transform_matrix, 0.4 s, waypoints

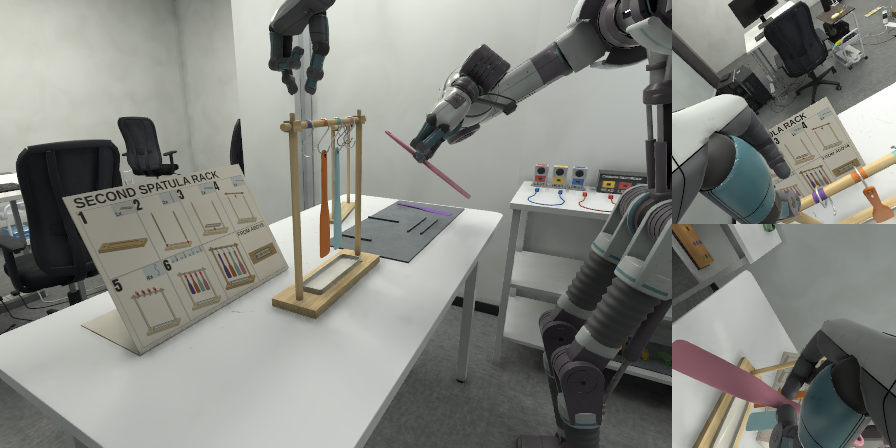R 486 198 290, 51 -8 -86, 26 96 6, 0, tips 24 43 133, 27 71 135, 9 56 79. L 695 375 451, 0 0 -100, -98 19 0, 7, tips 22 -38 153, 24 -77 155, 8 -54 93. Base. Camera 420 1089 420, 27 -91 -30, -96 -28 -1
right matrix: -0.819 0.259 0.512 0.486 0.254 0.964 -0.081 0.198 -0.514 0.064 -0.855 0.290; gripper: 0.000; thumb: 0.024 0.043 0.133; index: 0.027 0.071 0.135; middle: 0.009 0.056 0.079
left matrix: -0.191 -0.981 0.000 0.695 -0.981 0.191 0.002 0.375 -0.002 0.000 -1.000 0.451; gripper: 0.007; thumb: 0.022 -0.038 0.153; index: 0.024 -0.077 0.155; middle: 0.008 -0.054 0.093
base: 0.000 0.000 0.000

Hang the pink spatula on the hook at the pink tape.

right matrix: -0.807 0.259 0.530 0.520 0.253 0.964 -0.086 0.210 -0.533 0.065 -0.844 0.291; gripper: 0.001; thumb: 0.025 0.050 0.130; index: 0.029 0.065 0.132
left matrix: -0.191 -0.981 0.001 0.694 -0.981 0.191 0.002 0.375 -0.002 0.000 -1.000 0.451; gripper: 0.006; thumb: 0.022 -0.039 0.153
base: 0.000 0.000 -0.001
